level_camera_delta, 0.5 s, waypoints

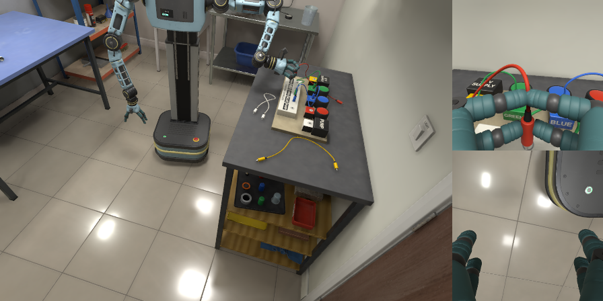R -523 1163 1369, 0 100 0, 100 0 -4, 112, tips 19 -66 131, 19 66 131, -19 66 131, -19 -66 131. L 439 611 1193, 98 13 -14, -14 -2 -99, 0, tips 19 4 107, 19 -6 106, -19 -11 106, -19 11 108. Base. Camera 1612, 7 72 69, 100 -9 0

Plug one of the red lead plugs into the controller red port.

R500500500t500500500i500500500m500500500r500500500 L504529495500507487501t500490492i500515486m500516486r500482484
